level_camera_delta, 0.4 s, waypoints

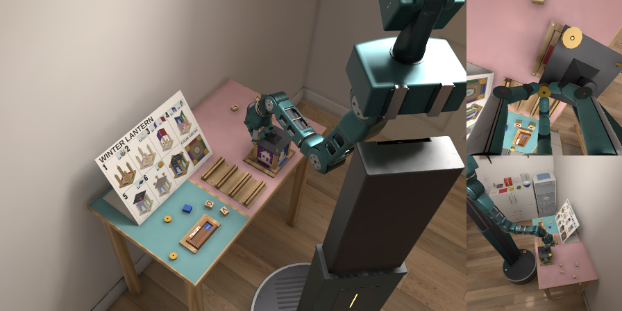R 105 1330 1168, -1 100 1, 73 2 -69, 19, tips 0 -18 151, 15 9 151, -16 9 151. Base. Camera 1469, 1 78 63, 100 -1 0

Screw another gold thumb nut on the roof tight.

R500498500500484499501t500498500i501500500m499500500 B500500500
